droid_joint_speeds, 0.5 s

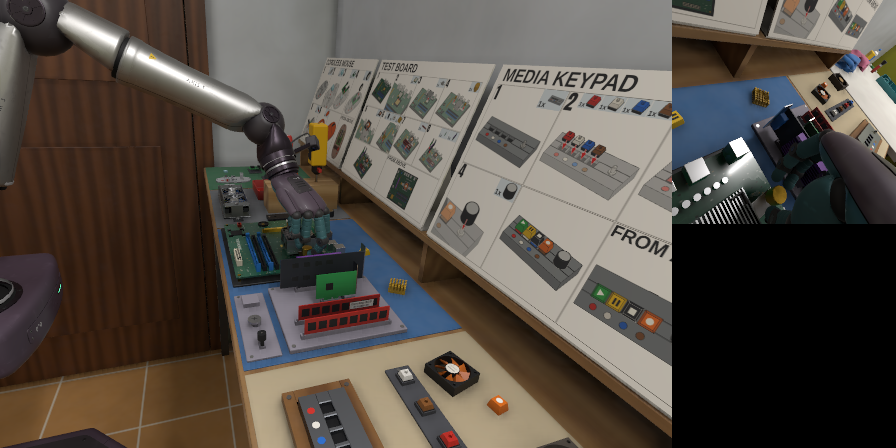R joints -21 28 -21 88 -29 54 82, 598 -42 51, -1 0 -100, 46 -89 -1, 23, tips 15 27 125, 24 66 126, 7 66 125, -9 40 66, -21 39 59. Torso joints 506. Base. Camera 404 -673 372, 34 86 -38, 94 -34 6

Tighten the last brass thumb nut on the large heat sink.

[1.07, -0.17, 0.91, 0.20, 0.80, -0.66, -2.23, 0.76, 0.000, 0.000, 0.000, 0.000, 0.000, 0.000, 0.000, 0.000, 0.000, 0.000, 0.000, 0.000, 0.000, 0.000, 0.000, 0.000, 0.000, 0.000, 0.000]
